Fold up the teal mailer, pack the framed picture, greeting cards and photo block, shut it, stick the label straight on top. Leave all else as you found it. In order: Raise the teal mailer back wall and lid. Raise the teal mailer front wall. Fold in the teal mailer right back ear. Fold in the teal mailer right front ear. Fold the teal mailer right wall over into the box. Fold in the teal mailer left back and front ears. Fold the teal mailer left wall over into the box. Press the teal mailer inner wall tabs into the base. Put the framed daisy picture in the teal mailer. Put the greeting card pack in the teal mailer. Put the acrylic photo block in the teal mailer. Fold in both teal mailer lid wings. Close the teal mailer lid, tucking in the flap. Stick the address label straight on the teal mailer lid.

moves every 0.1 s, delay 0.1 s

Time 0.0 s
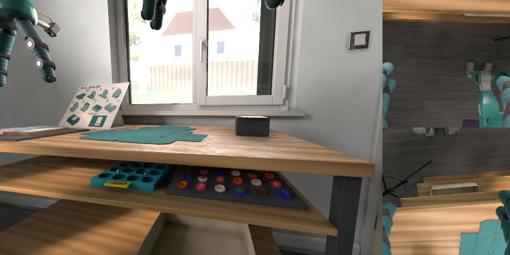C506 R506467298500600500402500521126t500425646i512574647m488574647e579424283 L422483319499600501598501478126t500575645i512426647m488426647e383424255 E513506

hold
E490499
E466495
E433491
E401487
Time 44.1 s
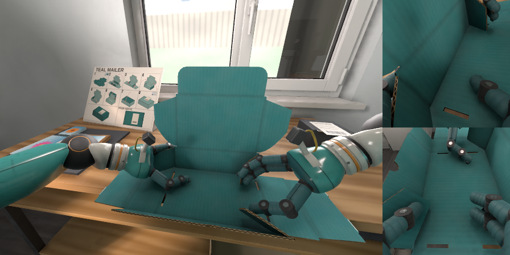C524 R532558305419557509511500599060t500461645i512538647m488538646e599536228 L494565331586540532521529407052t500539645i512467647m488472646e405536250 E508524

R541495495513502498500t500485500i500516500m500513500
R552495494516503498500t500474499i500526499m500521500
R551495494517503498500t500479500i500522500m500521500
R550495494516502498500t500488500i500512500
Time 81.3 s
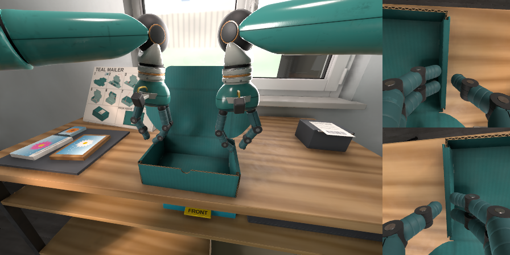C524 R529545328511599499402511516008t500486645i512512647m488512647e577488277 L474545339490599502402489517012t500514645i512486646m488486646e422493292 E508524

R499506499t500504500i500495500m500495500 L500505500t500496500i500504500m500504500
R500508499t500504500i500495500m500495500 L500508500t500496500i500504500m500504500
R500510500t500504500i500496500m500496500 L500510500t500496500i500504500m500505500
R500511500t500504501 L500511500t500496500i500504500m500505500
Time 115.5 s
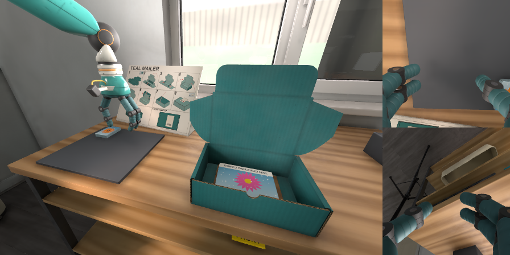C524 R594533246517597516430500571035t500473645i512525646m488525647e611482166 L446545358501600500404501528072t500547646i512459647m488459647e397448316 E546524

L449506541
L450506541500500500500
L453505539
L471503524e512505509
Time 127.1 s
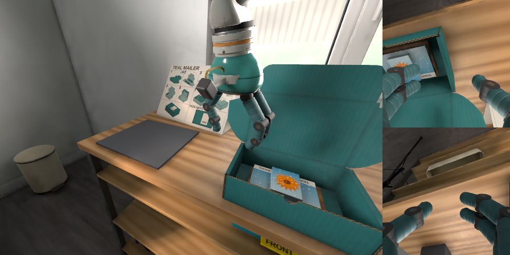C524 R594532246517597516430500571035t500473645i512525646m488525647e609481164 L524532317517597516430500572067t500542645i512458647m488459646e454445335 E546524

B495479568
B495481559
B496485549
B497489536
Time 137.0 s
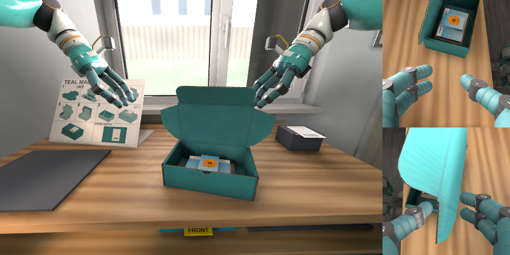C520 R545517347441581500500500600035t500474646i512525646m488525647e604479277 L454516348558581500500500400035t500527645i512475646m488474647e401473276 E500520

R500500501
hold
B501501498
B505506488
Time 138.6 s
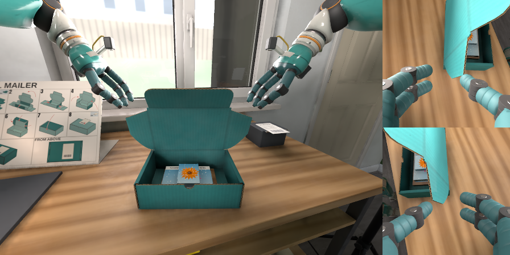C520 R546517347441581500500500600035t500474646i512525646m488525647e604479277 L454516348558581500500500400035t500527645i512475646m488474647e400473277 E500520

hold
hold
hold
hold
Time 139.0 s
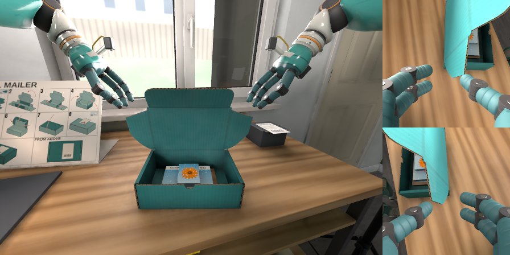C520 R546517347441581500500500600035t500474646i512525646m488525647e604479277 L454516348558581500500500400035t500527645i512475646m488474647e401473276 E500520

hold
R499498495510496506500t500497500i500503500m500503500 L499498483502501498500
R498495489520491513500 L498497466503503496500
R498494485525489515500i500502500m500502500 L499501457504504495500
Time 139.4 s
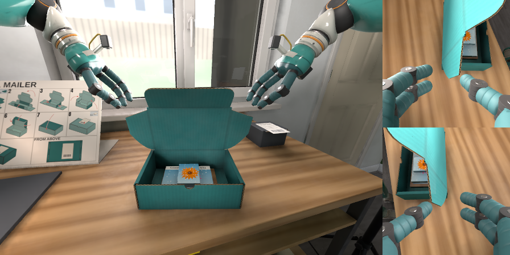C520 R545516346437577505496490599037t500472646i512527647m488527647e607480275 L454516343560580501499502400035t500527645i512475646m488474647e398474274 E500520

R497494486525490516500 L503507458504504495500
R495497488524490516500 L506517464503503495500
R494498489525489516500 L510524469503503494500e481510479
R493498489525489515500 L514529476503504494500
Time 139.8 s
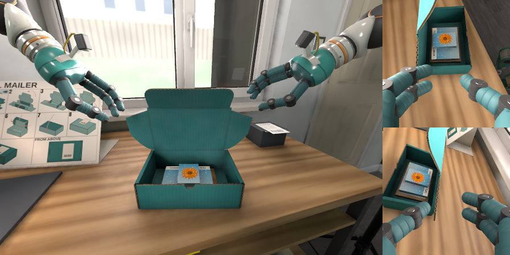C520 R543514342421559518489458590040t500471646i512528647m488528647e619491263 L456519329564577503495508400035t500527645i512475646m488474647e383477262 E500520

R491499490524490515500 L517531482504504495500
R489501492524489516500 L520534488504504495500
R488503494525489516500 L522534494504503495500
R487505495525489516500 L523534501504503495500
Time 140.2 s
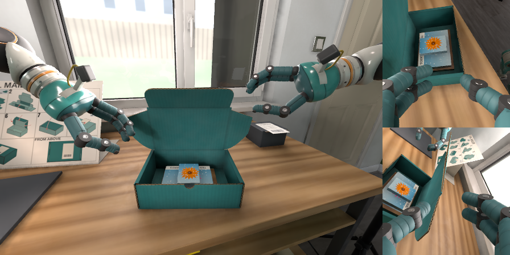C520 R539512337406528521491423563040t500471646i512528647m488528647e619506255 L464534320571571503490515402035t500527645i512475646m488474647e380484257 E500520

R488505496523490515500 L523531504503503495500
R492503498515494509500 L515519504502502497500
Re495503501
hold
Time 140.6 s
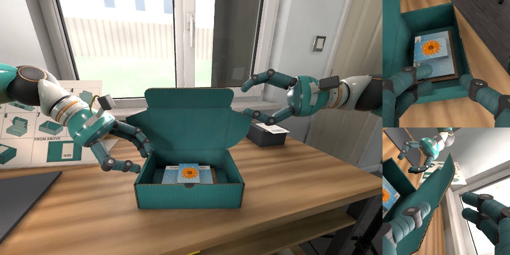C520 R535513335401506515500408539040t500471646i512528647m488528647e609519254 L472544322575566503487519403035t500527645i512475646m488474647e385494260 E500520

hold
R500502500
hold
hold
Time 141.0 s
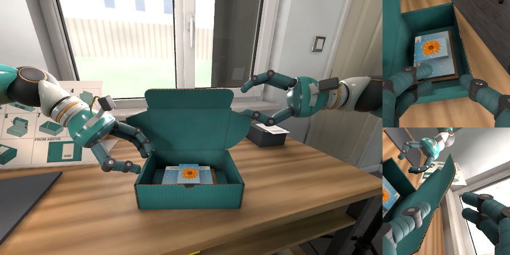C520 R535514335401507515500408539040t500471646i512528647m488528647e610519254 L472544322575566504488519403035t500527645i512475646m488474647e386495260 E500520

L500499499
hold
hold
hold
R486500500502500500500 L499507502
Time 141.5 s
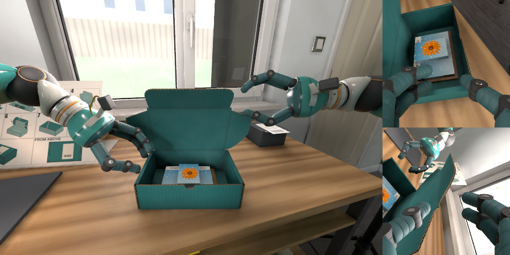C520 R535514335401507515500408539040t500471646i512528647m488528647e610519254 L472544322575567504488519403035t500527645i512475646m488474647e385494260 E500520

R472501501503500500500 L499513503
R465502501503500500500 L500514502
R467501500504501500500 L500511501
R480503498517504499500e493512495 L500509500
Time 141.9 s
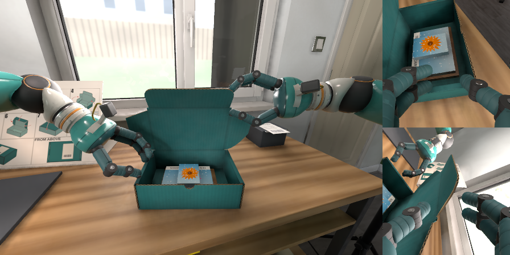C520 R526514336401506515499407536040t500471646i512528647m488528647e606521256 L472548322575566504488519403035t500527645i512475646m488474647e387497260 E500520

R493504497530507499500e495519484 L500508500
R499505497531508499500e495522480 L499508500
R499503497524507500500 Lt500502501
R499504495520507501500
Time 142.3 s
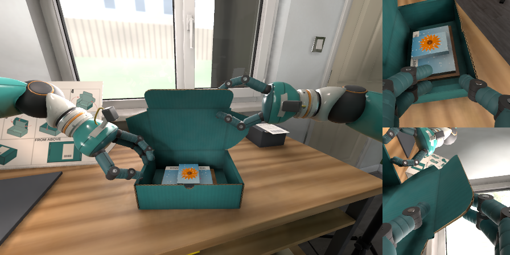C520 R520515335403502523500400508040t500471646i512528647m488528647e602528251 L472550323575566504488519403034t500525645i512475646m488474647e387498260 E500520

R499505492520508502500
R499506491520508502500 Lt500503501
R499506491519508502500
R499507493519507503500 Lt500504501
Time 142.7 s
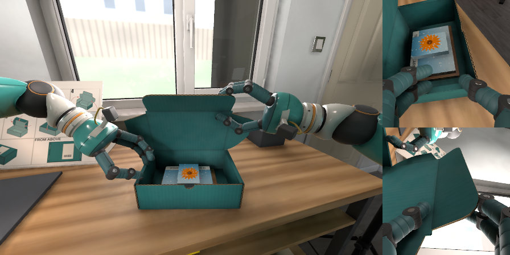C520 R520517332407490534501404473041t500471646i512529647m488528647e598537242 L472550323575566503488519402034t500525645i512475646m488474647e387498260 E500520

R499508495520506503500
R498508496521506503500
R498509497521506504500i500498500
R498512500522507505500 L498507499501501501500t500505501
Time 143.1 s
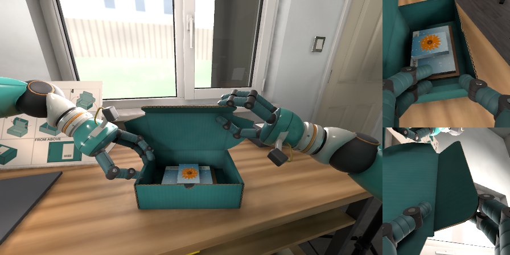C520 R520520329411475538501415447040t500472645i512529647m488528647e587546234 L472550323575566503488519402034t500525645i512475646m488474647e387498260 E500520

R498514505521507505500 Lt500505502
R498515512512506504500i500496500
R498513516500504503500t500496501i500495499e490499509 Lt500506502
R500511517491502502500i500493499e501498505
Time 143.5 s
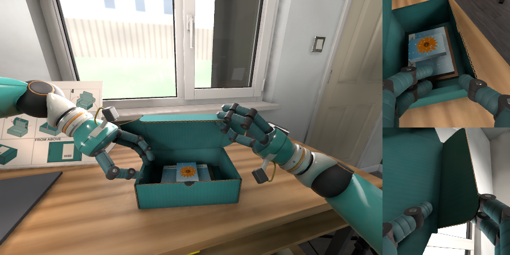C520 R520525330417459538501432427040t500472645i512532647m488528647e574549234 L472550323575566503488519403034t500525645i512475646m488474647e387498260 E500520

R501511516485501500500t500499500e508498503
R501512516480500499500i500488498e514497502 Lt500507502
R501511515478499498500t500501500i500486497
R502508511485500499500i500484497 Lt500508502
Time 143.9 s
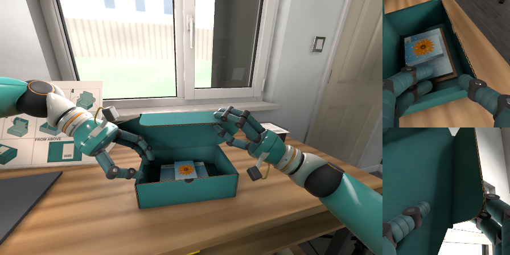C520 R520529337418465546501419441045t500470646i512536648m488529647e576548235 L472550323575566503488519403033t500525645i512475646m488474647e387498260 E500520

R502504506i500484496
Ri500485496m500495499
R502502502499500499500i500486496m500494499 Lt500508501
Rm500494499 Lt500509501
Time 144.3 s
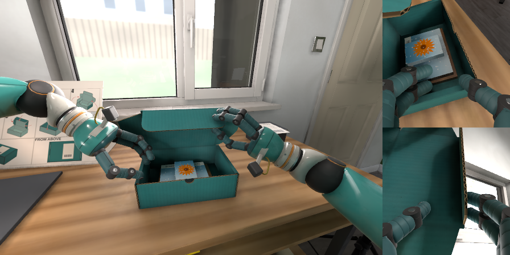C520 R520530339418472550501412452043t500471646i512530647m488531647e579548236 L472550323575566503488519403034t500525645i512475646m488474647e387498260 E500520

Ri500487497m500494499
Ri500488497 Lt500509502
Rm500494499
Lt500509502
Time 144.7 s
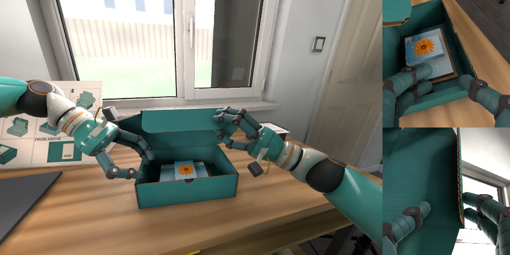C520 R520530339418472549501412452040t500471646i512526646m488529647e579548236 L472550323575566503488519403034t500526645i512475646m488474647e387498260 E500520

Ri500491498
Lt500509502
R500497502502494499500i500492498
R497485500508482496500
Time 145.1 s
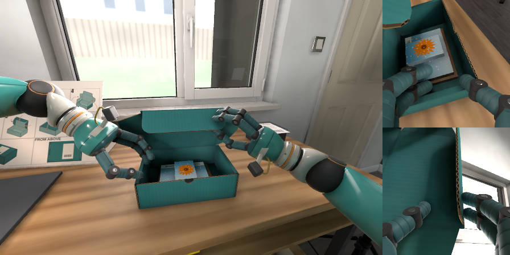C520 R520530339418472549501412452039t500471646i512526646m488529647e579547236 L472550323575566504488519403035t500526645i512475646m488474647e387498260 E500520

R496477500505476494500i500493498m500495499 Lt500510502
R497476502491480493500i500495499m500501500
R499481504477487492500i500498500m500503501 L498507498
R500486505471490492500i500501500
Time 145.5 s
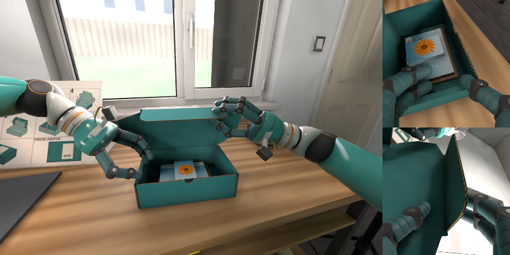C520 R518524338407475527508415449035t500471646i512521645m488524646e585539249 L472550323575566503488519403035t500527645i512475646m488474647e387498260 E500520

R500488506470490493500i500502501e523470523 L498505498
R500489507470491493500i500506501m500502500 L498500498
R505491507475493494500i500506501 L497492497e495490499
R513496505487496497500i500505501 L496484496t500506501
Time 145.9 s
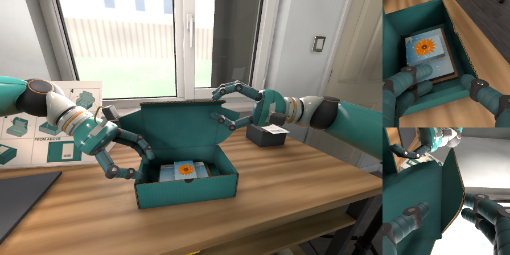C520 R518518340402495517503401489036t500471646i512522645m488527647e594527258 L472549323575566503488519403037t500528646i512475646m488474647e387498260 E500520

R524498504 L494476494501499501500t500498499
R534499505 L489474489501496503500t500493499
R533498504494503497500i500501500 L484472487502493504500t500492498
R523497503483509491500 L482470489502493504500
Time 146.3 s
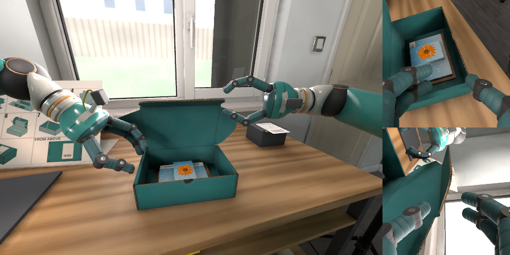C520 R527516342401502513499400506040t500471646i512527647m488528647e598521261 L469540320573568506489520403041t500532646i512475646m488474647e382490257 E500520

R514498502474513486500e535476492 L482469493502493504500
R511498502471515484500 L481469498502493504500t500499500
R510498503470516484500 L481471504502493504500
R509499504470515484500 L481472510502493504500
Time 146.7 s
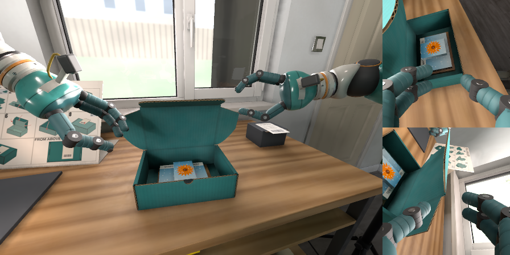C520 R535515344406526524485409538040t500471646i512528647m488528647e611512259 L461527317568572516499523403036t500527645i512475646m488474647e374478250 E500520

R509500505470515484500 L481476517502493504500
R509501506471515484500 L484483525502493505500e503487505
R508503507470516483500 L488493531502493505500
R506505507470516483500 L493503534502492504500
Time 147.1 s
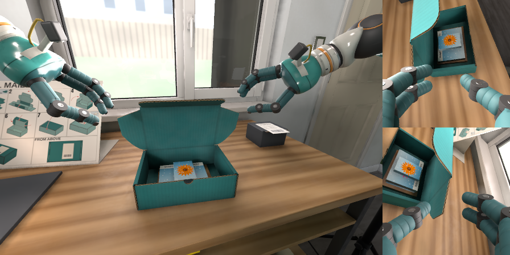C520 R538515345420554526479434572040t500471646i512528647m488528647e616494264 L454517322562575525507526404035t500527645i512475646m488474647e373471249 E500520

R504505506476513487500 L496508528502494503500
R502503503487507493500 L498505514501497502500
hold
L500500499
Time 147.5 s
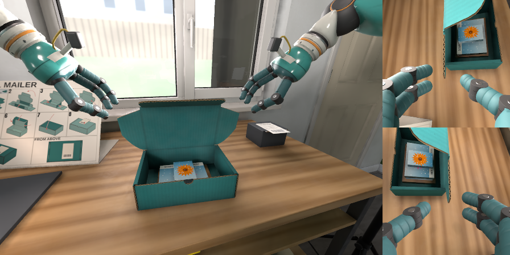C520 R541517348438577515486471595040t500471646i512528647m488528647e610484272 L451518335555577532514529405035t500527645i512475646m488474647e377472254 E500520

hold
hold
hold
L500501500
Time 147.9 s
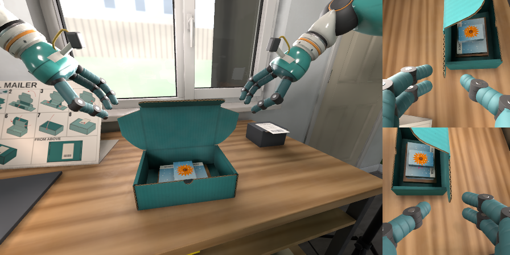C520 R541517348438577515486471595040t500471646i512528647m488528647e610484272 L450518335555577532514529405035t500527645i512475646m488474647e377472254 E500520

hold
L500501500
hold
L500501500
R498501501t500504500i500497500m500496500 L501502500t500497500i500502500m500503500
R490508505498499500500t500505500i500495500m500495500 L506508505498499500500t500495500i500504500m500505500
R480516509496499499500t500505500m500495500 L511516510496499500500
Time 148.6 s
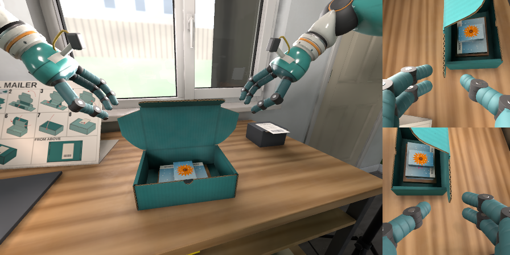C520 R541518348438577515486471595039t500472646i512528647m488528647e609484272 L450518335555577532514529405035t500526645i512475646m488475647e377472254 E500520

R479520509t500505500i500495500m500495500 L513519511t500495500i500504500m500505500
R484517506t500505500i500495500m500495500 L512517508t500495500i500504500m500505500
R488516502t500505500i500495500m500495500 L512516505i500504500m500505500
R488515501t500505500i500495500m500495500e493505503 L511515505t500495500i500504500m500505500
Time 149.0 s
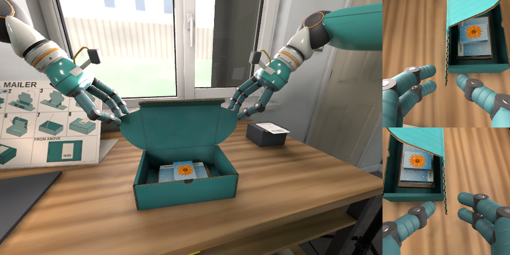C520 R533525351439578511485475596026t500478646i512522647m488522647e602487277 L455525339555578530515526404023t500520645i512480646m488481647e382476260 E500520

R492510501t500505500i500495500m500495500e496502502 L507510504t500496500i500504500m500505500
R497504501t500505500i500495500m500495500 L502504502t500496500i500504500m500505500
Rt500505500i500495500m500494500 Lt500496500i500504500m500505500
Rt500505500i500495500m500494500 Lt500496500i500504500m500505500
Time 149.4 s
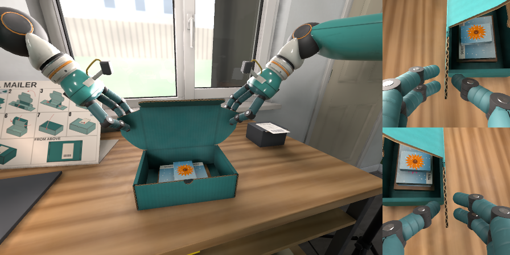C520 R530529351439578511485474595015t500484646i512516647m488516647e600488277 L458529340555578530515526405013t500515645i512484646m488486647e384479262 E500520

Rt500505500i500495500m500494500 Lt500496500i500504500m500505500
Rt500505500i500495500m500494500 Lt500496500i500504500m500505500
Rt500505500i500495500m500494500 L500500500t500496500i500504500m500505500
Rt500505500i500495500m500495500 Lt500496500i500504500m500501499
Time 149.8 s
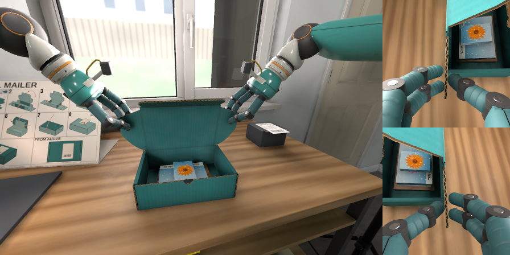C520 R530529351439578511485474596003t500490646i512510647m488509647e600489278 L458529340555578530515526405003t500510645i512489646m488491647e384479262 E500520

Rt500501499i500497500m500498499 Lt500501500i500504500m500500499
Rt500509495i500494497m500492496 Li500504500
Rt500518490i500487493m500485492 Lt500491496i500505498m500508497
R500500500t500526485i500482490m500480489 Lt500481491i500511495m500515494
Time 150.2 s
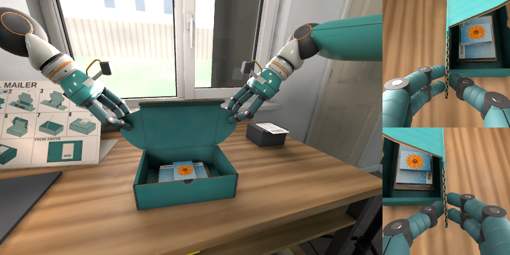C520 R530529351439578511485474596000t500492646i512507647m488507647e600489278 L458529340555578530515526405002t500510646i512492647m488492646e384479262 E500520

Lt500474485i500517490m500520490
Rt500524486 Lt500476486
Li500517491m500520490
hold
R501499500
L500499499
R501498500
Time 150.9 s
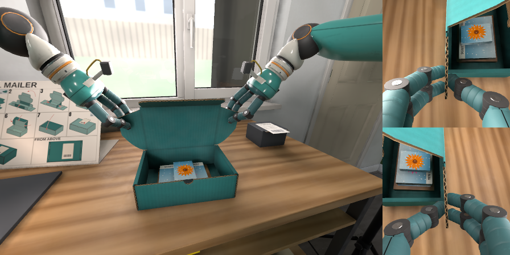C520 R530529351439578511485474595000t500493645i512507646m488507647e600489278 L458529340554578530515526405000t500507645i512493646m488494646e384479262 E500520

hold
hold
hold
R501501497500506502500 L500501497500493498500
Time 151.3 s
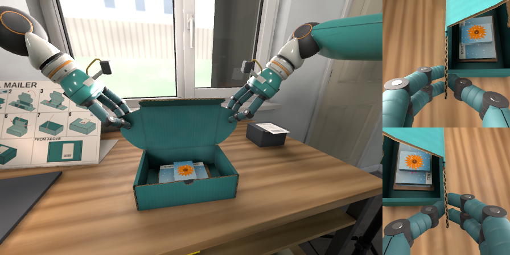C520 R530529351439578511485474595000t500493645i512507646m488507647e600488278 L459529340554578530515526405000t500507645i512493646m488494646e384479262 E500520

R502502493499514504500 L501502494500486496500
R502502490499520505500 L503502491501481495500e489492489
R500502489499523506500 L503502490501477494500
R498502490498526506500 L504502490499474493500
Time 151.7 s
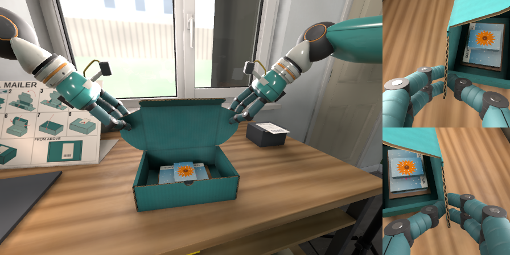C520 R530529349438575524507475597000t500493645i512507646m488507647e606490273 L459529338551575542537525411000t500507645i512493646m488493646e381477259 E500520

R497501491496527506500 L506502492497473493500
R495500493494527506500m500478489 L507501495496473493500
R493500495494526506500 L508500497496473493500
R491499495494527505500 L509499498496473493500t500478487m500522489
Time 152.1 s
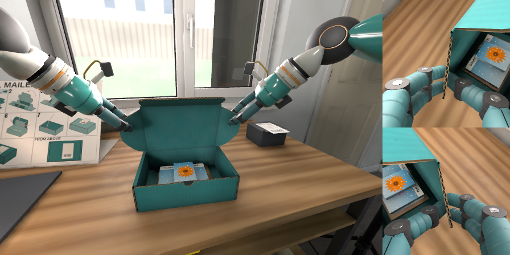C520 R530529346446573542546483587000t500494645i512506646m488509647e614490267 L461530335539573557570517431000t500507645i512493646m488493647e379478257 E500520

R490499495495527505500 L510499498496473494500
R489500494496525504500e491505505 L512499499498474495500
R488500494497524504500e487507507 L514499498499475496500
R486500494498523504500 L515499498500476496500
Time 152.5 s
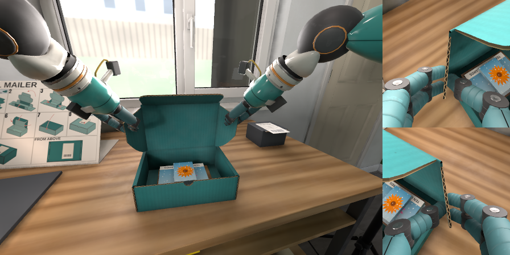C520 R527530344460573555575492565000t500494645i512507646m488509647e612492268 L464530334521573565592508462000t500507645i512493646m488493647e385485262 E500520

R485500494499523504500 L516499499501477496500e529522519
R485500495500522503500 L516498500501479496500e533530516
R485500496500520503500t500522487i500480490 L515499501501480497500e536535513
R486500497501518503500 L514500500502482497500e536534510
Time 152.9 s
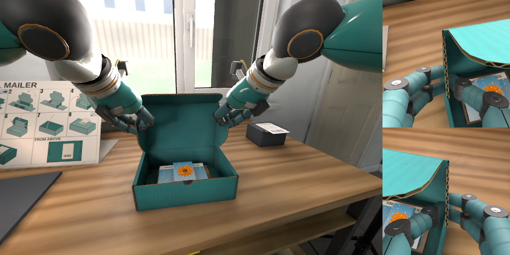C520 R522530342477572565593497537000t500494645i512509646m488507646e605497272 L469530334502572569600503494000t500507645i512491646m488494646e396495269 E500520

R488502496504515503500 L513501499504485498500e532531505
R492506490510509503500e489528493 L510505493510491500500i500520490m500519490e522535494
R496511485516503503500m500481491e499544476 L508510486517497502500e511540482
R499517481522499503500e506555462 L506515482522501503500e503544471
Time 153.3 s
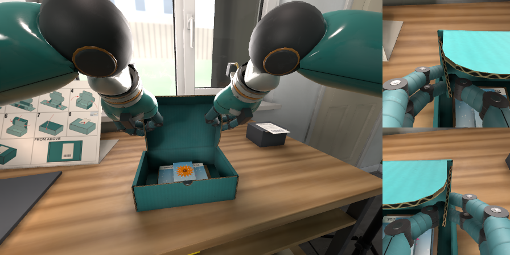C520 R520531340486564575598499519000t500494645i512509647m488506646e598504273 L472532333489565576599501513000t500507645i512490646m488495646e408509270 E500520

R501520481525496503500e508557451 L505518481525504504500e498545464
R502524482526494501500e508556442 L503521482526506506500e495542458
R502524485525494500500e505548441 L502521484524506507500e494535458
R501517490516495499500e502529460 L503514490515505506500e496521472
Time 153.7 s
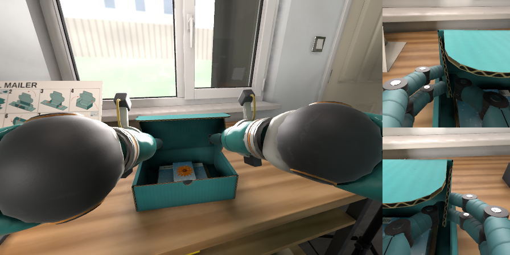C520 R521538333481533592598496522000t500494645i512509647m488506646e601527254 L472539326489533594599504510000t500507645i512490646m488495646e407527256 E500520

R499509496i500478489m500482491 L503506497506503503500
hold
hold
hold
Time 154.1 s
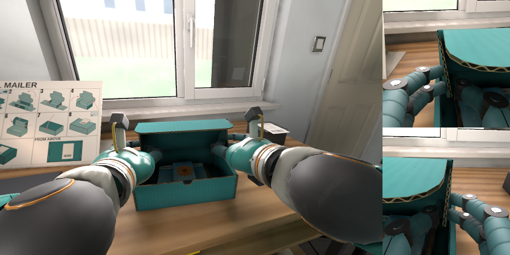C520 R522540331478524595597493524000t500494645i512509647m488506646e602534244 L473541324491524597599507508000t500507645i512490646m488495646e406532249 E500520

Lt500488494i500511495m500509496
Lt500499500i500501500m500501500
Lt500501500i500499500m500499500
Lt500503500i500498500m500498500
L501501501t500503499i500497499m500497499
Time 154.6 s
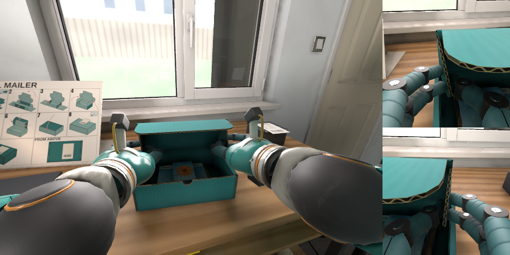C520 R522540331478524595597493524000t500494645i512509647m488506646e602534244 L473541324491524597599507508001t500509646i512488647m488494646e406532249 E500520

Lt500508500i500493500m500491500
Lt500508500i500492499m500489500
Lt500507500m500489500
Li500496499m500492500
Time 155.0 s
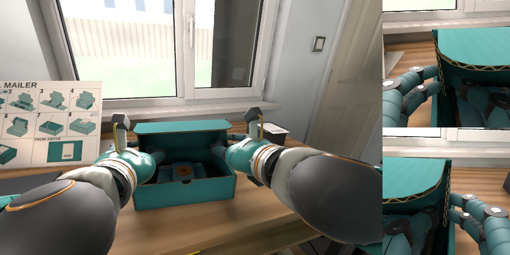C520 R522540331478524595597493524000t500493645i512509647m488506646e602534244 L473541324491524597599507507015t500515645i512481647m488485646e406532249 E500520

hold
hold
Rt500522487i500477488 Li500501500m500501500
Li500502500m500502500
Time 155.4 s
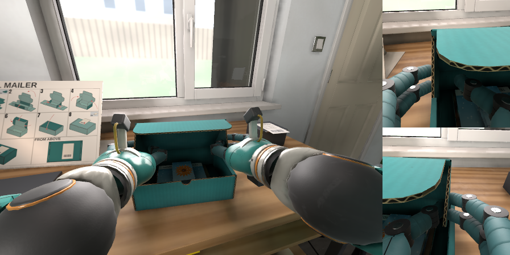C520 R522540331478524595597493524000t500493645i512509646m488506646e602534244 L473541324491524597599507507025t500519645i512476646m488477646e407532249 E500520

Li500503500m500503500
L500499495500502500500i500504500m500504500
L501496485500506500500m500504500e490505485
L501494478500509500500i500504500m500505500e487508476
L501493476500509500500i500505500e486508473
